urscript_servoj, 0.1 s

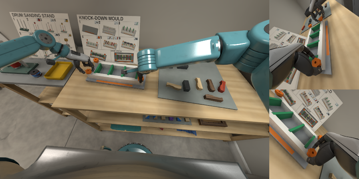R joints 107 14 -108 104 55 -75 99, 521 -4 897, 0 0 -100, 100 1 0, 23, tips 14 21 124, 15 72 125, 7 45 63. L joints 92 61 -87 81 113 -59 -50, 556 325 897, -1 2 -100, -47 88 3, 23, tips 15 -21 124, 15 -72 126, 7 -45 63. Torso joints 248. Base. Camera 164 5 1291, 57 4 -82, 7 -100 0
servoj([1.8761, 0.2383, -1.8872, 1.8102, 0.9555, -1.3038, 1.7300]) # right
rq_move(194) # right
set_thumb([0.014, 0.021, 0.124]) # right
set_index([0.015, 0.072, 0.125]) # right
set_middle([0.007, 0.045, 0.063]) # right
servoj([1.5995, 1.0629, -1.5220, 1.4209, 1.9730, -1.0366, -0.8662]) # left
rq_move(194) # left
set_thumb([0.015, -0.021, 0.124]) # left
set_index([0.015, -0.072, 0.126]) # left
set_middle([0.007, -0.045, 0.063]) # left
set_torso([0.248])
set_base([0.000, 0.000, 0.0000])

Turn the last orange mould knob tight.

servoj([1.8930, 0.3577, -1.9178, 1.8451, 0.9609, -0.9965, 1.3364]) # right
rq_move(191) # right
set_thumb([0.014, 0.019, 0.124]) # right
servoj([1.6424, 1.1584, -1.6019, 1.6407, 1.6800, -0.8273, -0.2783]) # left
rq_move(188) # left
set_thumb([0.016, -0.019, 0.124]) # left
set_index([0.015, -0.074, 0.126]) # left
set_middle([0.007, -0.044, 0.063]) # left
set_base([0.000, 0.000, -0.0001])
